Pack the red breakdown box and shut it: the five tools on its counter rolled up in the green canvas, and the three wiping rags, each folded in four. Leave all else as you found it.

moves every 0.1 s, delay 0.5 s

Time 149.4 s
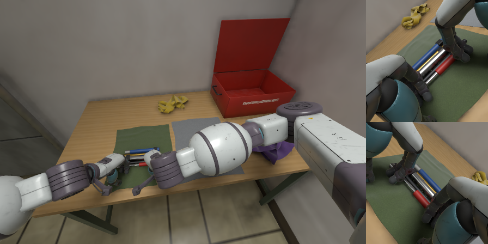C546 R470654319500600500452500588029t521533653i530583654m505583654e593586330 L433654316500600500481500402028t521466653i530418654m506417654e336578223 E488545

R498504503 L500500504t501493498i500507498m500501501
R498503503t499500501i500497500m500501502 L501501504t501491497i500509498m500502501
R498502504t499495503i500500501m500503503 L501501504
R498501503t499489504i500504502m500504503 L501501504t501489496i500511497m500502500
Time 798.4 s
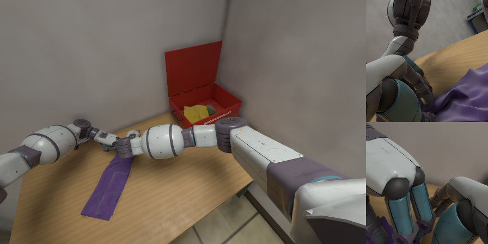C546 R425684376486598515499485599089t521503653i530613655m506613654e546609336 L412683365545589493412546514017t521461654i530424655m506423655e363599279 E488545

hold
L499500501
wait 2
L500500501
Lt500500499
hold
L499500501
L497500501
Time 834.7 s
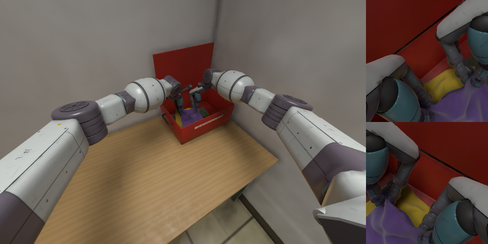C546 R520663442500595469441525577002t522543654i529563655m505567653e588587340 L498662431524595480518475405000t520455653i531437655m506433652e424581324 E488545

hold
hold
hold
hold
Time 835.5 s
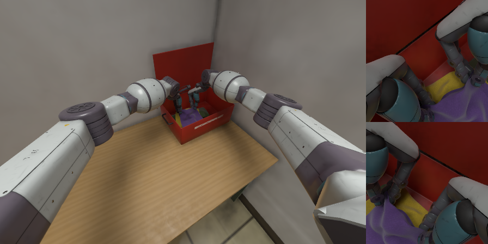C546 R518665445500595469441525577002t522543654i529563655m505567653e581587342 L496664435523595480518475405000t520455653i531437655m506433652e428582324 E488545

R498502503t498499500i500506499m500505501 L498502503t502503500i501492499m500495501
R498501502502499501500t498500500i500503499m500502500e503499500 L499501502502500501500t502501500i500496499m500499500
R499500502502499501500t498497500i500506499m500505500e503498500 L499500502502500501500t501504500i500496499m500496500
R499500502502500501500t499499500i500501500m500501500 L499500502502500501500t500502500i500499500m500499500
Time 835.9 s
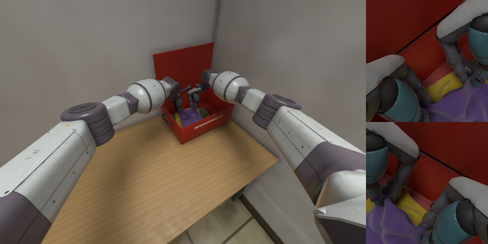C546 R518666446500596471441523577002t523544654i530566656m506567654e581588342 L496665435523595481519476405000t519454653i529435655m506432653e429583324 E488545

R499500502502500501500t500496500i500503500m500504500 L500500502502500501500t500505500i500496500m500495500
R499501502502500501500t501498500i500500501m500501500 L500500502502500501500t500502500i500499500m500498500
R500500501502500501500t501495500i500504500m500504500 L500500501502500501500t500505500i500496500m500495500
R500500501502500501500t501499500i500501500m500501500 L499500501502500501500t500502500i500499500m500499500
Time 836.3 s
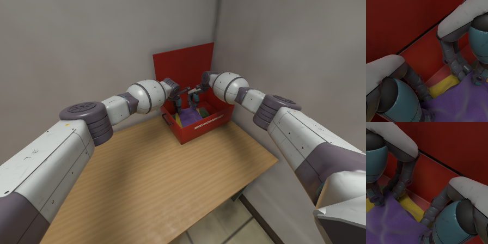C546 R518667447499596473440520577007t521544653i530572655m506572655e581588341 L495666436522596484519479404006t522455653i530427654m506428655e428582324 E488545

R500499501503500501500t500496500i500504500m500504500 L499499501502500501500t500505500i500495500m500496500
R499499501t500499500i500501500m500501500 L499499501502500501500t500502500i500498500m500499500
R499499501502500501500t500496500i500504500m500504500 L499499501503500501500t500504500i500495500m500495500
R499499501502500502500t500499500i500501500m500501500 L500499501503500501500t500501500i500499500m500498500
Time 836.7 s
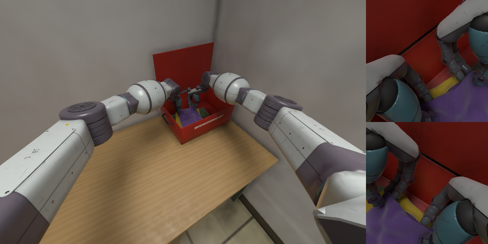C546 R517667448498597476440518578014t521541653i530575655m506575655e582588341 L495666437520597486519482403014t522459653i530425654m506424655e428582324 E488545

R499499500502500501500t500496500i500504500m500504500 L500499501502500501500t500505500i500496500m500495500
R500498500502500501500t500499500i500501500m500501500 L501498500502500501500t500502500i500499500m500499500
R500496500502500501500t500496500i500504500m500504500 L500497500502500501500t500505500i500495500m500496500
R501498500502500501500t500499500i500501500m500501500 L500497500502500501500t500502500i500498500m500499500
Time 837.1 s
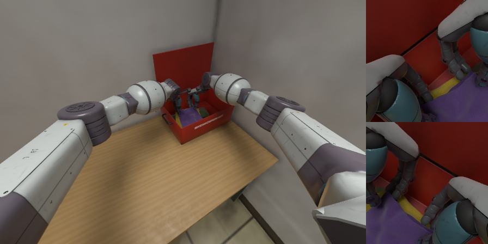C546 R517666449497598479440515578020t521538653i530578655m506578655e584589340 L494666438519598489519485403022t521463653i530421654m506421655e427582324 E488545

R500498500502500501500t500496500i500503500m500504500 L500497500t500505500i500495500m500495500
R500496500502500501500t500493500i500506500m500506500 L500496500502500501500t500505500i500496500m500495500
R500491499502500501500 L500491499502500501500
R501484497503500502500t501500500i500499500m500499500 L501485497503500501500t500501500i500499500m500499500
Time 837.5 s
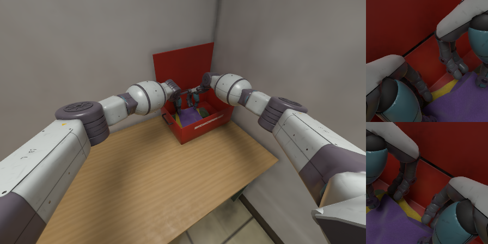C546 R517666449495598482439511579026t521535653i530581655m506582655e586589340 L494665438518598492520489403029t521467653i530417654m506417655e425581324 E488545

R502480496503500502500t500499500i500501500m500501500 L502480497503500501500t500501500i500499500m500499500
R503480496503500502500 L502481496503500502500t500501500i500498500m500499500
R501481496503500501500t500497500i500504500m500503500 L503482496502500502500
R502482497503500501500 L502482497502500501500e491488501
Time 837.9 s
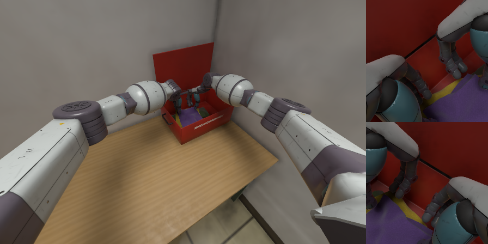C546 R517665449494599485439508579037t521529653i530587655m506587655e588590339 L494664438516599495520492402040t521472653i530412654m506412655e424581324 E488545

R501488498 L501488499
R501496499 L500495499501501500500
hold
L500500501500500500500
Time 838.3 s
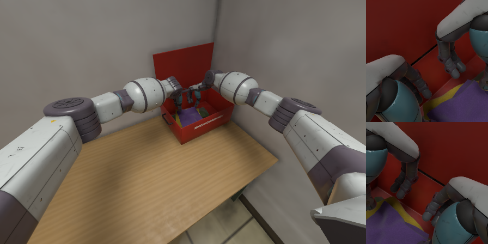C546 R518657448492599489439504579041t521528653i530588655m506589655e594588337 L495656437514599499520496402043t521473653i530410654m506410655e420578324 E488545

hold
L500500500
R501497499 L501496498501500501500i500501500
R501489498501500500500e508492499 L501489496502499501500
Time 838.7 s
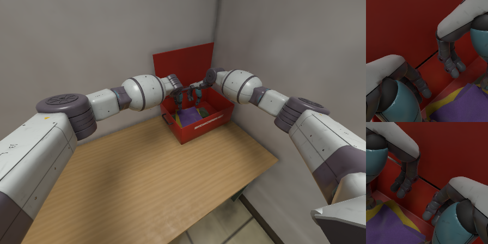C546 R518653447491599491439502579044t521526653i530590655m506590655e599587336 L495652436514599501519498402043t521474653i530409654m506410655e418575324 E488545

R503480496502501500500i500499500 L501480493503499502500i500499500
R506474492503501499500 L501473490504498503500t501496500i500501500m500502500
R509472488503501499500t500501500 L501469488505498504500t501499500i500500501e489482500
R509470486503501499500 L501468488505497504500t501498500i500501500e489480500
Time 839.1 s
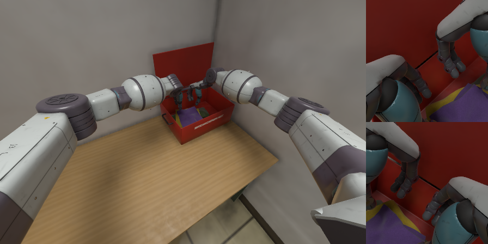C546 R518653447491599491439502579044t521526653i530590655m506590655e598587336 L495652436514599501520498402043t521474653i530409654m506410655e418575324 E488545

R511469484503501499500i500499500m500499500 L499465488506497505500t500493499i500505499m500503499e488479499
R513470479503502499500t500501500 L497464486508497506500t500501500i500501500m500501500e487480499
R515469475503502499500t500502500i500498500 L496460486509497506500t500497500i500503500m500502500e486479498
R517468471503502500500m500499500 L495458485509496506500t500502500i500499500m500500501e487478498
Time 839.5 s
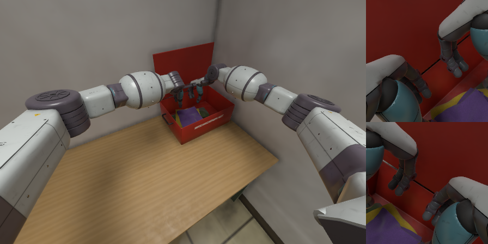C546 R520645445492599494440500580043t521526653i530590655m506590655e604583335 L495644434511599506522504403041t521472653i530410654m506411655e415571323 E488545

R519470469502503500500m500498500 L494460485509496506500i500501500m500501500e489479497
R520474467502503499500t500501500i500499500 L493463485510497506500t500496500i500503500m500502500e490480497
R518477470502503499500t500502500i500499500 L493468488509497506500t500500501i500500501m500501500e491482497
R515483475501502499500t500501500i500499500m500499500 L493475490507498505500t500499500i500501500m500501500e493486498
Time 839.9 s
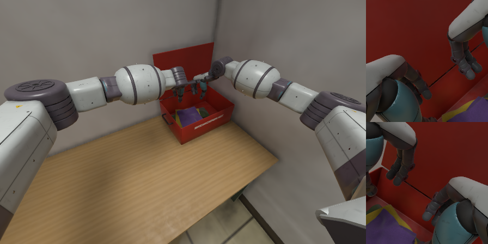C546 R524633438493600499442497581041t521527653i530589655m506589655e614578330 L494630429503598517525516405036t522469653i530412654m506413654e409563323 E488545

R510491484500501500500 L496486494504498503500t500502500
R504495494 L498492498502499502500t500501500
R501499499
L500501501
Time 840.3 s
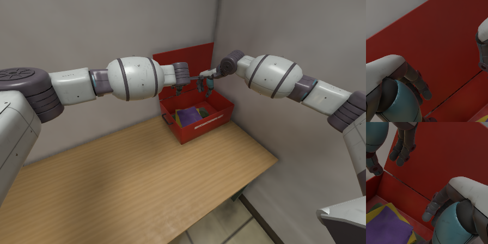C546 R532621426495600504445493583038t521529653i530587655m506587655e628573322 L491613424495595531528531409033t522468653i530415654m506415655e404555322 E488545

hold
hold
hold
hold
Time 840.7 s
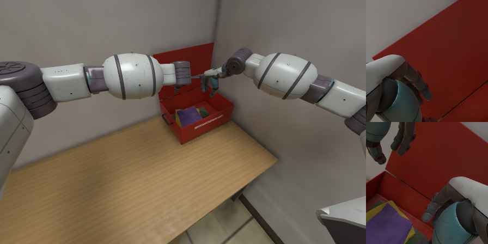C546 R535617420495600506446493584036t521530653i530586655m506586655e635570316 L489608422491593536529538412034t521469653i530415654m506415655e402551322 E488545

L500500500
hold
hold
hold
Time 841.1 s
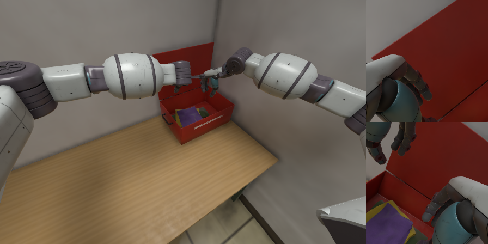C546 R535617420495600505446493584036t521530653i530586655m506586655e635570316 L489608422490593536528537412034t521470653i530415654m506415655e402551322 E488545

R500493499501501500500 L499490500502499501500
R500485499502501500500 L497479501504498502500
R500475498503501500500 L493465503506497503500t500499500e499481500
R500469497503500500500 L490460504507496503500i500501500e499478499
R500463496503500501500 L488457507508496504500e500477499
R499460498503501501500 L487458510508496504500t500499500m500501500e501480499
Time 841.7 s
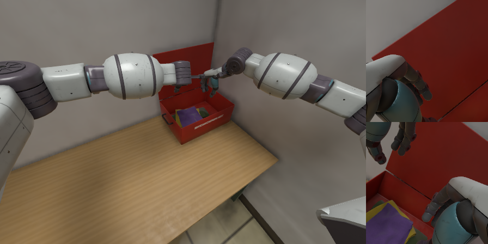C546 R535618420495600505446493584036t521530653i530586655m506586655e635570316 L489608422490593536528537412034t521470653i530415654m506415655e402551322 E488545

R498459499503501502500 L485461514508496504500e501482500
R497459500503501502500t500501500i500499500m500499500 L485465516508496504500t500499500i500501500m500501500e500484500
R496458503502501502500 L484469518507497504500t500497500m500501500e500486499
R493460504502501501500 L484473519507498503500t500499500e500489499
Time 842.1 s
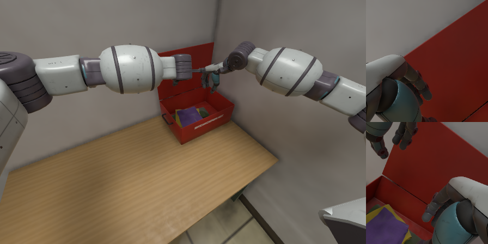C546 R535609420495600508447490584036t521530653i530586655m506586655e636568315 L487596423486589543530545416033t521469653i530415654m506415655e401545321 E488545

R491461507503501501500 L483479522506498502500e500493499
R491466508503501501500 L483488523504498502500e502498500
R491472510502501502500 L485494522503498502500e503500501
R491478510502500502500 L487496519503499501500e503500501
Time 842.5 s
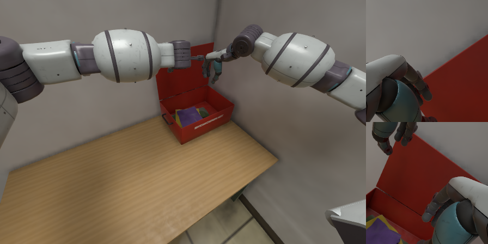C546 R535593419493599513448485584036t521530653i530586655m506586655e637563315 L481580429479583551532555423031t522468653i530416654m506416655e401538321 E488545

R493488509502500501500 L491501515
R494491507502500501500 L493500511501499500500
R497494504 L496499506
R499497501
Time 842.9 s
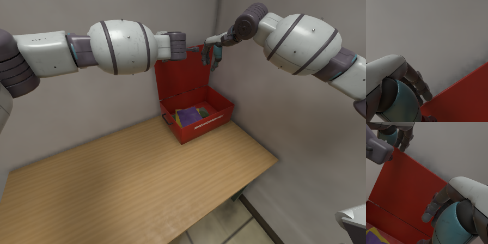C546 R532577422491598517450481584035t522530653i530585655m506586655e635559319 L474571437475579556532562428029t522467653i530417654m506417655e402535321 E488545

hold
hold
hold
hold
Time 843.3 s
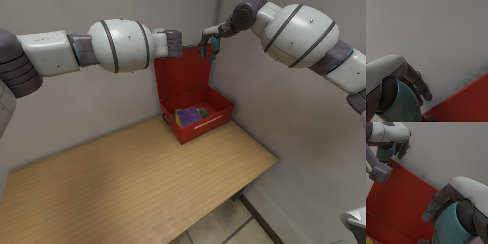C546 R528571426489598519450478584035t522530653i530585655m506586655e631557322 L470570444473577558533564430029t522467653i530417654m506417655e403535321 E488545

hold
L500500501
L500500501
hold
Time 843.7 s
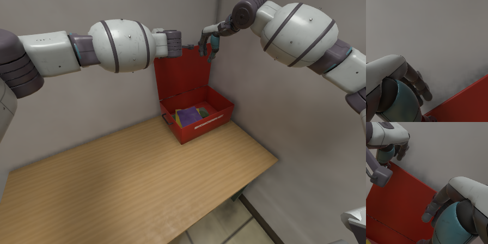C546 R528570426489597519451478584035t522530653i530585655m506586655e631557322 L469570445473577558533564431029t522467653i530417654m506417655e403535322 E488545

hold
L499502502
L498503504
L497507505
L497508505
L498511503
L499511501
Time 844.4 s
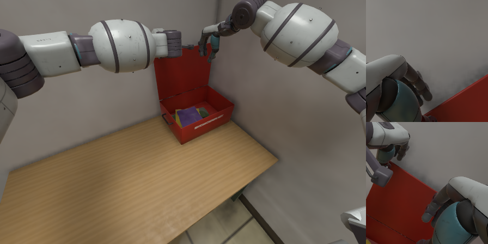C546 R528570426489597519451478584035t522530653i530585655m506586655e631557322 L469570445473577558533564431029t522467653i530417654m506417655e403536322 E488545

L500512500e500504501
L500512500e500503501
L500511500e500503501
L500508500e500504500
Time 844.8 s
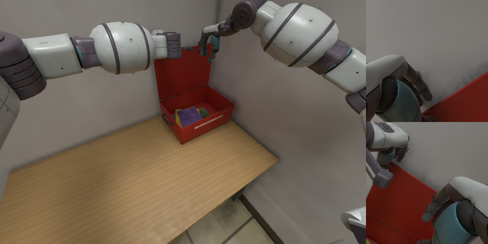C546 R528570426489597519451478584035t522530653i530585655m506586655e631557322 L468573446473577557533564430029t522467653i530417654m506417655e404537322 E488545

hold
hold
R500501500
hold
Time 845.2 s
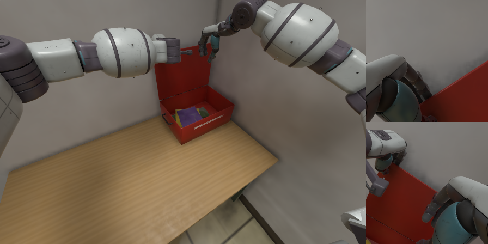C546 R528570426489597519451478584035t522530653i530585655m506586655e631557322 L468577447473577558533564431029t522467653i530417654m506417655e404539322 E488545

hold
hold
L501500498t500499500
L503500495t500495499i500503499m500502499
